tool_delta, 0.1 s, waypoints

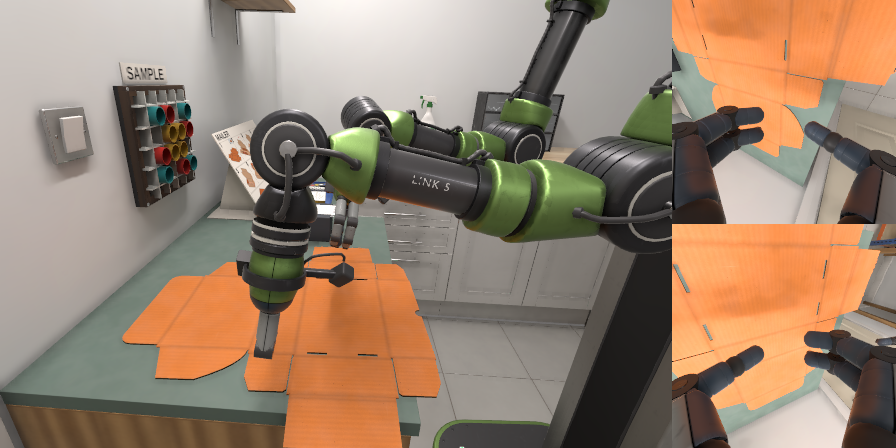R 12 296 607, -16 89 -42, 7 -42 -91, 39, tips 0 -29 129, 12 28 130, -12 28 130. L -73 294 392, -12 88 47, -7 46 -88, 39, tips 0 29 130, 12 -27 130, -12 -27 130. Base. Camera 1240, 1 38 93, 100 -3 0

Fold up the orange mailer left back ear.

R502494512500499501501t500500500i500500500m500500500 L502506512500500499501t500500500i500500500m500500500 B500500500
